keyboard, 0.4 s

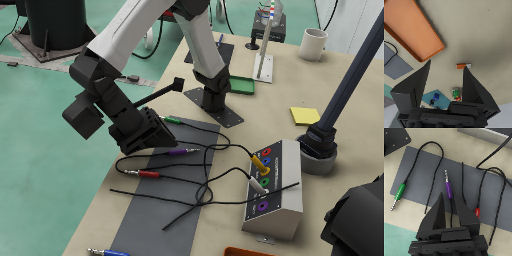R 4 539 657, 58 81 4, 27 -15 -95, 24. L 200 453 188, 0 100 -2, 60 -1 -80, 75. Camera 582, 6 61 79, 100 -9 0

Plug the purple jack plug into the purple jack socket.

R> d8 f22 w1
